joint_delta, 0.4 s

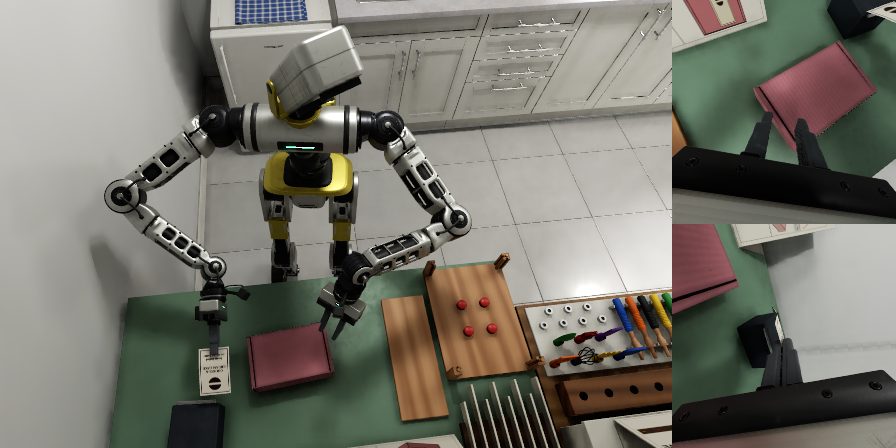R joints 73 52 -107 107 -23 -52 21, 581 -201 147, 97 12 -23, 23 3 97, 0. L joints 64 40 -71 107 52 -66 34, 522 88 144, 50 -30 -81, -53 -85 0, 30. Torso joints 482. Base. Camera 833 101 1266, -49 0 -87, -3 100 1

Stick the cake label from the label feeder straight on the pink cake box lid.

R450397495546448365483501 L513451496432502508481500
